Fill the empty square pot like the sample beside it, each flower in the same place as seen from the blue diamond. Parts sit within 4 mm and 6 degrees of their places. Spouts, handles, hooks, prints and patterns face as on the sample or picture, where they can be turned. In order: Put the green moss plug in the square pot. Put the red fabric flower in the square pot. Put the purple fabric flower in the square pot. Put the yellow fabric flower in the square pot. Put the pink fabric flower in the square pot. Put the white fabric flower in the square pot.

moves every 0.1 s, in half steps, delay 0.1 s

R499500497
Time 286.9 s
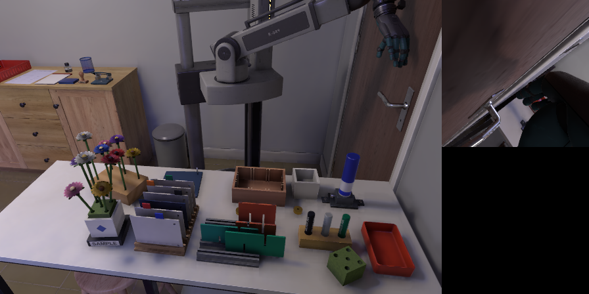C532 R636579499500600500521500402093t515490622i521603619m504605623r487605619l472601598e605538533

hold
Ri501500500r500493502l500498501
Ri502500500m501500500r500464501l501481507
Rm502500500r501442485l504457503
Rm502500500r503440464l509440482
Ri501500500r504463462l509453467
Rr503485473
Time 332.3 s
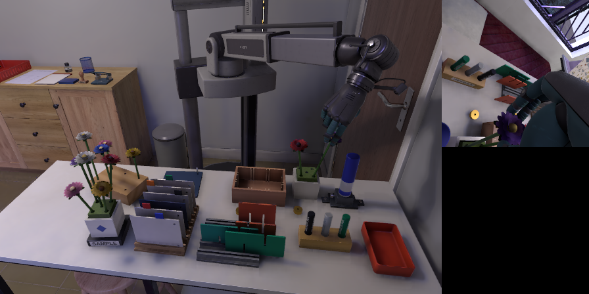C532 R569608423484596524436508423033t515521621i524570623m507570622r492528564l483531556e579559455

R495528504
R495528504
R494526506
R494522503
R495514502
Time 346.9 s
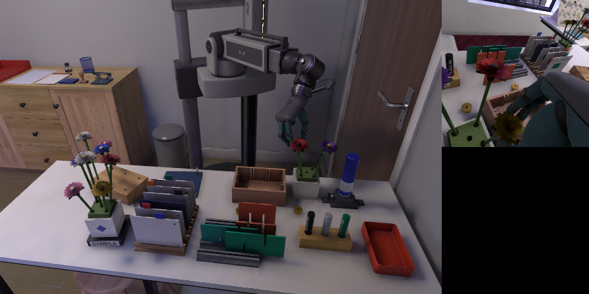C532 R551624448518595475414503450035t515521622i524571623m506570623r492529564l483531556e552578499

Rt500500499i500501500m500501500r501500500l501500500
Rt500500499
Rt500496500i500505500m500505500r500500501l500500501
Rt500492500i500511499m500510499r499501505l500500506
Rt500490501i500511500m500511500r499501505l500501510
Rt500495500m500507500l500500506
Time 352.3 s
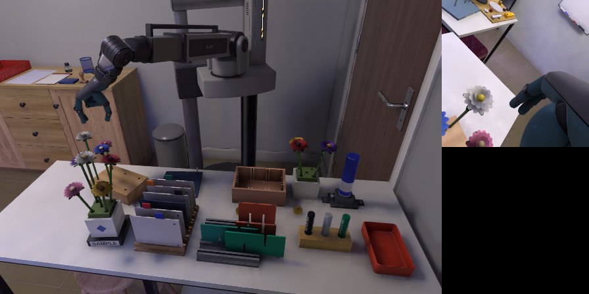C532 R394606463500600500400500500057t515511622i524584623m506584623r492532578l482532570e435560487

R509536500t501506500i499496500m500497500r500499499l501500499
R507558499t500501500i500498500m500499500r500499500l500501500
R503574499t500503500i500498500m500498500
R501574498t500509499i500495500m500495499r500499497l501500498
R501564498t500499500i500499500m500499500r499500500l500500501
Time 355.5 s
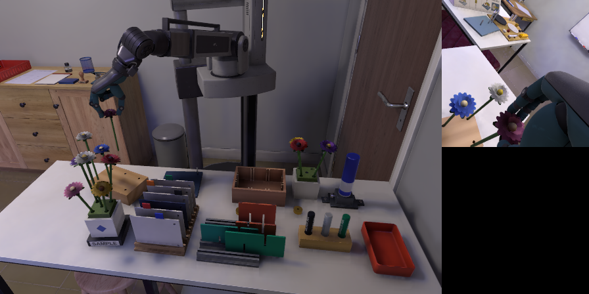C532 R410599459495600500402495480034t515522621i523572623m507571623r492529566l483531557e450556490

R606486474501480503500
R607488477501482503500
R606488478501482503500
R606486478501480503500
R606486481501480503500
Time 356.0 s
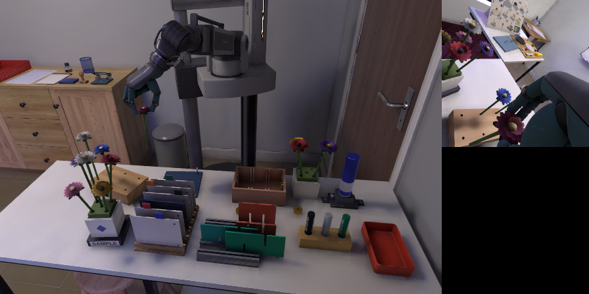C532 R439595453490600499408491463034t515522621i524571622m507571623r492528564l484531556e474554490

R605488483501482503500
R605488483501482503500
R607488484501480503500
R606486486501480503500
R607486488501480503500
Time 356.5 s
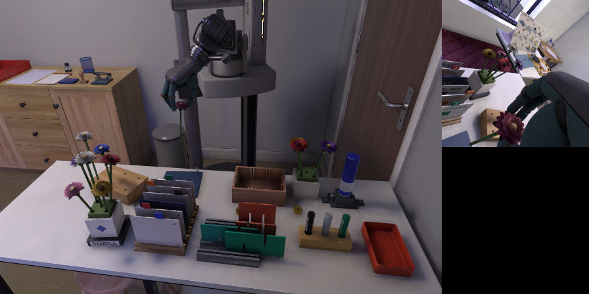C532 R468591449486599498416487447034t515522621i524571622m507571623r492528564l484531556e497552491

R606488490501482503500
R607488493501482503500
R607486493501480503500
R606486495503480504500
R605488496503480504500
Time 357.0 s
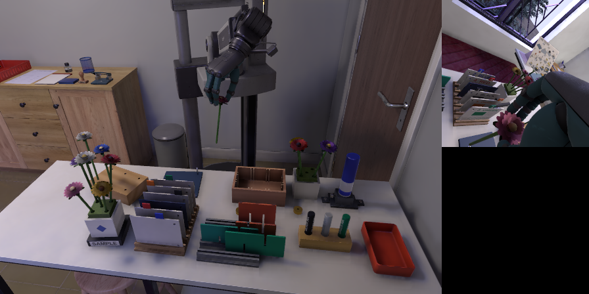C532 R497587447483598495428484433034t515522621i524571622m507571623r492528564l484531556e519549494

R605488496501482503500
R608486498501482503500
R605486501501480503500
R604486503501480503500
R605486504501482503500
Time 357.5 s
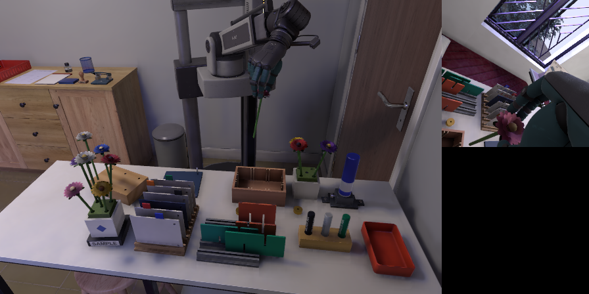C532 R526583447479597493442482421034t515522621i524571622m507571623r492528564l484531556e541546497

R605488505501482503500
R606490506501480503500
R604496507501478503500
R602510506502476505500
R598530504502474505500
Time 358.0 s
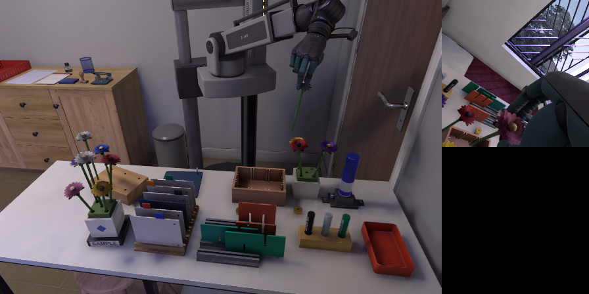C532 R555580449477597489458480411034t515522621i524571622m507571623r492528564l484531556e562544500

R580554496501478503500
R554580489
R526594482
R503596481
R493580484
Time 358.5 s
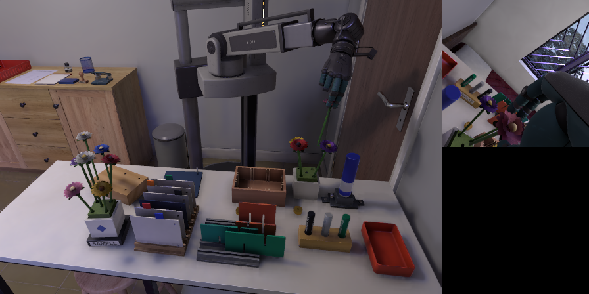C532 R574596448475596486472479406034t515522621i524571622m507571623r492528564l484531556e575558501

R491556488t502515496i499493499m499492497
R492532493
R495514497
hold
hold
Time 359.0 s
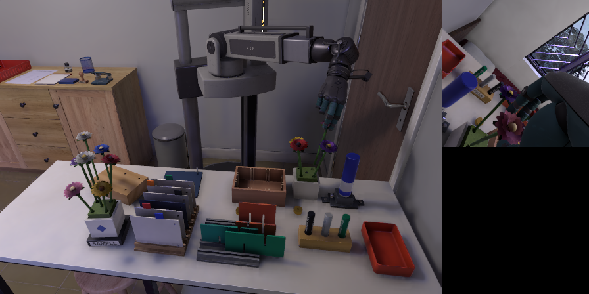C532 R573610446475596486472479406034t516522621i524571623m506571622r492528564l484531556e574569499

hold
hold
R495498497
hold
R497500498
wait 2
R496508500
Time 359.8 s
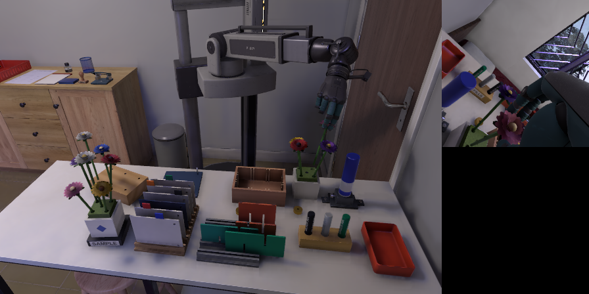C532 R572610446476596486472479406034t516522621i524571623m506571622r492528564l484531556e573569499

R495514502501500498500
R497512501
Rt500514497
hold
hold
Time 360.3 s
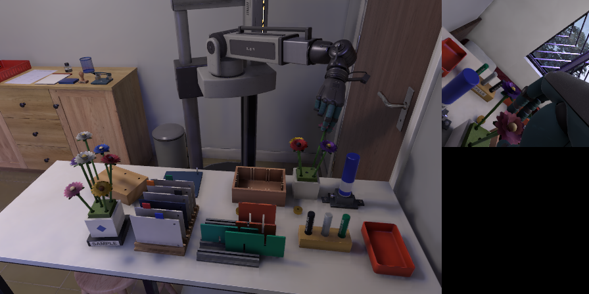C532 R572612447476596486472480406034t516522621i524571623m506571622r492528564l484531556e573571500

R497502496
R497506494
R497510494
R496512495
R493516496
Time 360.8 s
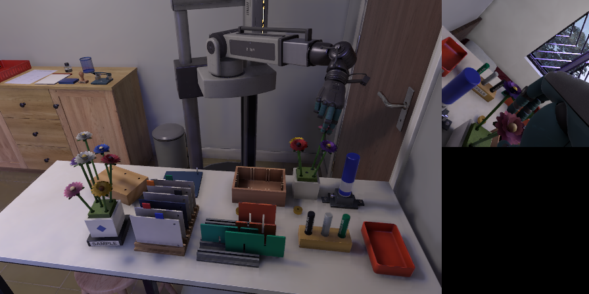C532 R572613446476596486472480406034t515522621i524571623m506570622r492528564l484531556e573572499

R491518495
R490522492501500498500
R490528492
R490530492
R492528493
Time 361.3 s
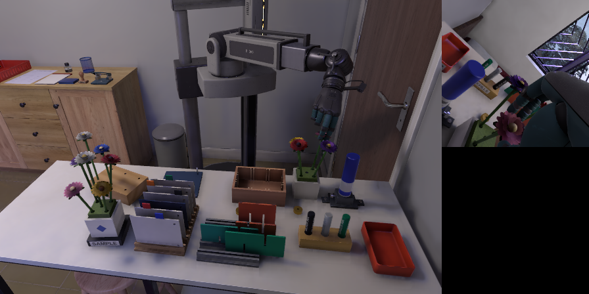C532 R570619445477596487472480406034t515522621i524571622m506570622r492528564l484531556e571576498

R494524494
R494522494
R496516495
R495508497
R497500498
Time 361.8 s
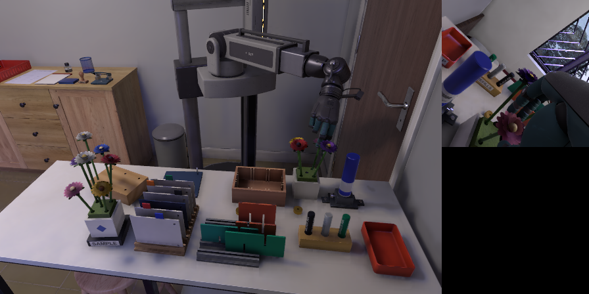C532 R569624444477596486472480406034t515522621i523571622m506570622r492528564l484531556e570581498

R498498499501500498500
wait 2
Rt501511498i500495500m500495499
Rt500504500i500498500m500498500r500500499
Rt500499500i500501500m500501500r500500499
Rr499500500
Ri500501500r499500500
Rt500500499i500501500m500501500r500500499
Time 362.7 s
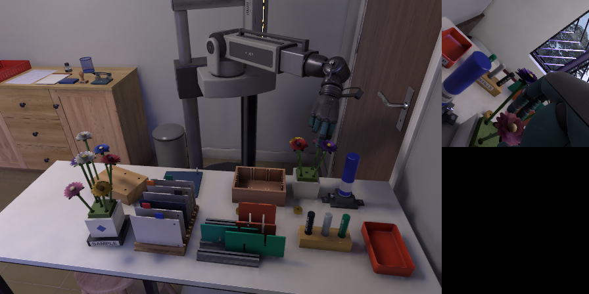C532 R569624444477597487472480406038t515519622i524573623m506573622r492528565l484531556e570580498

Rt500498500i500503500m500503500r500500499
Rt500494500i500507500m500508500r500500503l500499503
Rt500491500i500509500m500510500l499500508
Rt500494500i500507500r499502509
Ri500504500l499502509
Ri500502500r500501505l500502507
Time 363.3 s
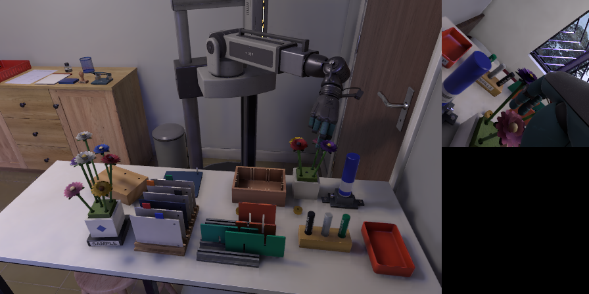C532 R569624444477597487472480406056t515511622i524582623m507583622r492529572l482530563e570580498

Rr500501503l500502505
Rr500501503
Rl500501502
R499498497
R499494497
R503478502l500500501
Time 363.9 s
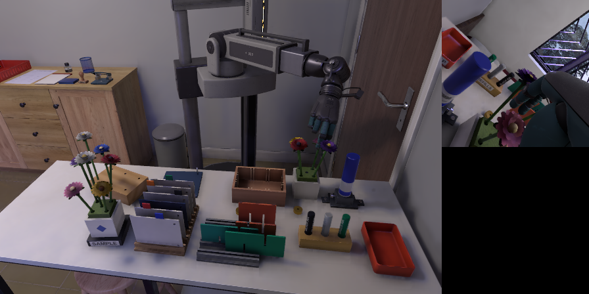C532 R569624444477597487472480406057t515511622i524584623m507584622r492531578l482533570e570580498

R504460505
R494438506
R477424505
R440440497501500498500
R408468485502500497500
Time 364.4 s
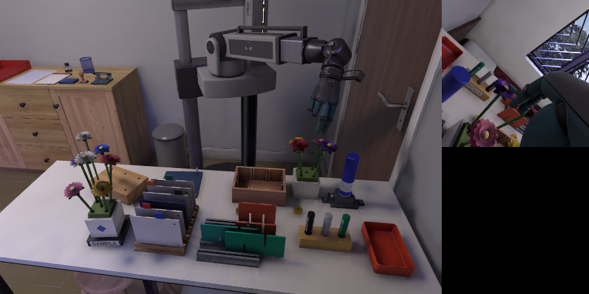C532 R566609446478597487472481406057t515511622i524584623m507584622r492531578l481532570e569569499

R392488481503500495500
R390496480
R389498482502500497500
R391498483502500497500
R390498485502502497500
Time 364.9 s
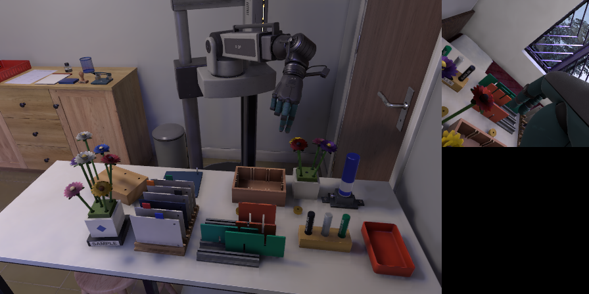C532 R537606441482598489471484406057t515511622i524584623m507584622r492531578l481532570e544565497

R391498486502502497500
R390500487
R388500491501500498500
R390498492502500497500
R388498493504502497500
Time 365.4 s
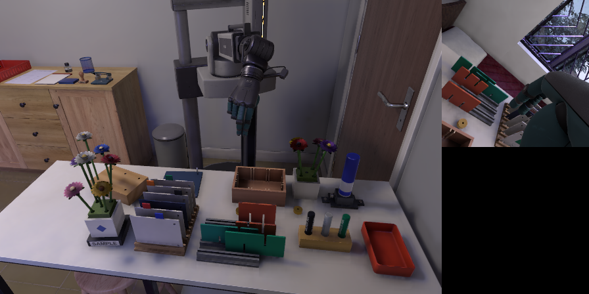C532 R508606438486599491470487405057t515511622i524584623m507584622r492531578l481532570e519564494

R389500494504502497500
R391500495
R389498498501500498500
R391498499502500497500
R392498502502502497500
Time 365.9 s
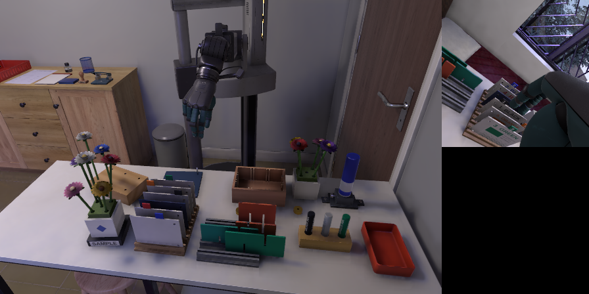C532 R481605438489599493470490405057t515511622i524584623m507584622r492531578l481532570e493563492

R392498502502502497500
R391500503
R390500505504500497500
R390498508504500497500
R390498508502502497500
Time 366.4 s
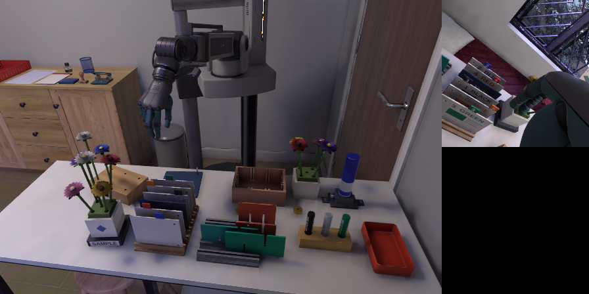C532 R448605439493600496469494405057t515511622i524584623m507584622r492531578l481532570e467561491

R392498509502502497500
R394498510
R393500512503500499500
R393500516504502497500
R393498516502502497500
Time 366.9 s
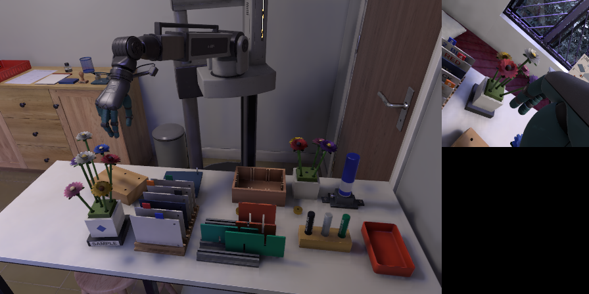C532 R418605442496600498468497405057t515511622i524584623m507584622r492531578l481532570e441560491

R395498517502500497500
R401500518504500497500
R411500517
R431498512501502498500
R456498510
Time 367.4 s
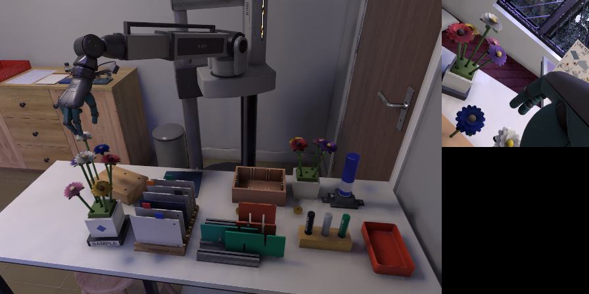C532 R393604447499600500468499405057t515511622i524584623m507584622r492531578l481532570e415558493

R479500504
hold
hold
hold
hold
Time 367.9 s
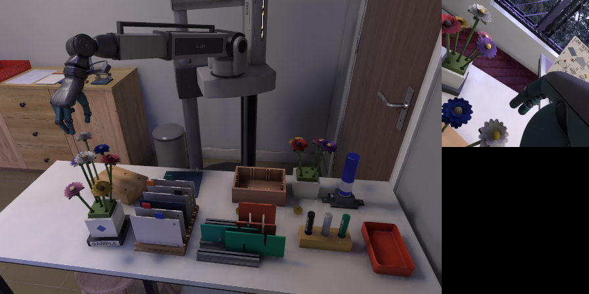C532 R387604449500600500467500406057t515511622i524584623m507584622r492531578l481532570e409558494

hold
R505500496
R506500497
hold
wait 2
R500512500t500502500i500498500m500498500
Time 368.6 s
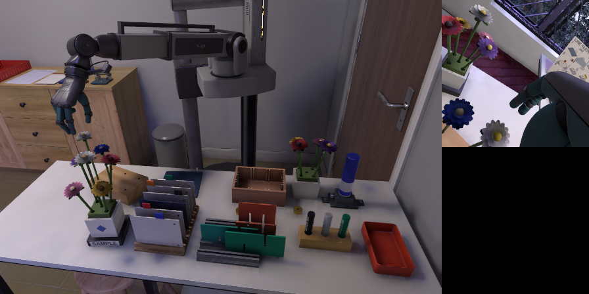C532 R387604449500600500467500406057t515511622i524584623m507584622r492531578l481532570e410558494

R502524501m500499500l501500500
R502530501t501508500i500495500m500496500r500499497l501500498
R501532498t500501500i500499500m500499500r499500500l501500501
R501530498t500504500i500497500m500497500r500500499l500500501
R501524498t500498500i500501500m500501500r500501501
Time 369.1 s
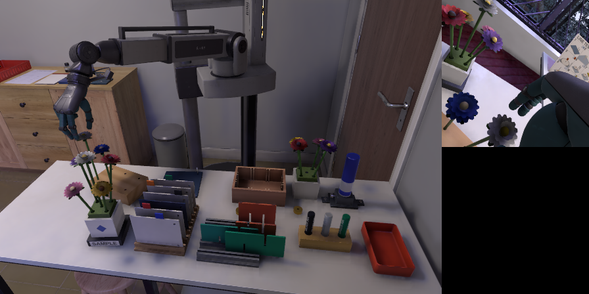C532 R387610449500600500467500406049t515516622i524580623m506581622r491531577l482532569e410563494

Rt500498500
R501504498i500502500
hold
hold
Rt500501500i500498500m500499500
Rt500504500i500495500m500496500
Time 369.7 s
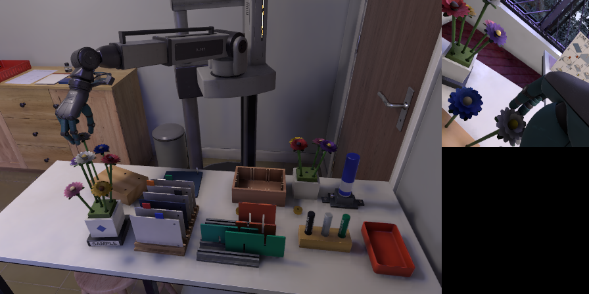C532 R387614449500600500467500406052t515514622i524581623m507582622r491532578l482532570e410566494

Ri500495500
Rt500503500i500495500m500496500
Ri500495500m500496500
Rt500497500i499500500m500496500
Ri500501500m500496500
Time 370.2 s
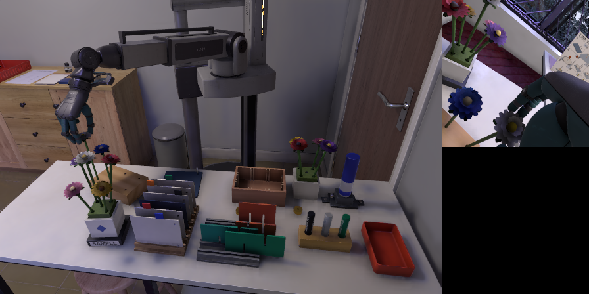C532 R387614449500600500467500406044t515517622i524576623m506576622r491532578l482532570e410566494

Rm500496500
Rm500496500
Rt500501500i500499500m500501500
Rt500509499i500495500m500498499r500499498l501500499
Rt501516497i499492499m500494498r500499496l502499496
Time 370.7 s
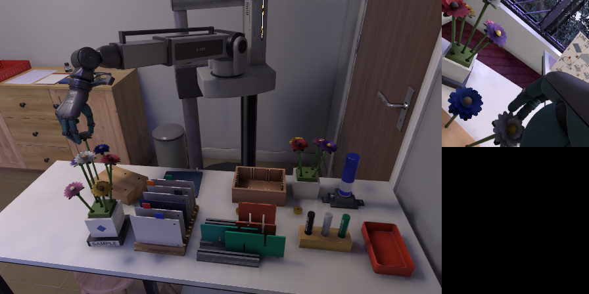C532 R387614449500600500467500406045t515514622i524576623m506573623r491532578l482532570e410566494

Rt501518497i499491499m499491498
R503496499t501516497m499490497r500499496l502499496
R503490499t501517497i499490499m500488497r500499496l502499496
R502474497t501517496m500488497r500499496l501499496
R501458498t501518496r500499496l501499496
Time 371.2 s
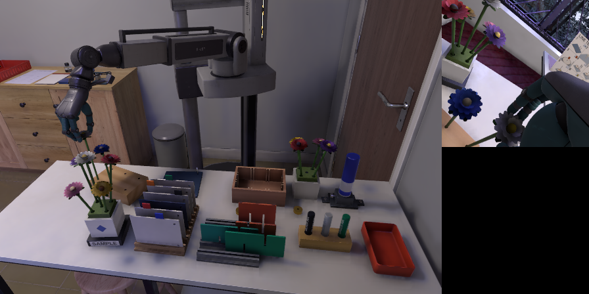C532 R387613449500600500467500406038t515519622i523572623m506571622r492530574l483531565e410565494

R501440510502498501500r500499496l501500497
R504430523502496501500r500499496l501500497
R515422538500492500500t500517496r500499496
R527420550500488500500
R555430542502486501500r500500496l500501499
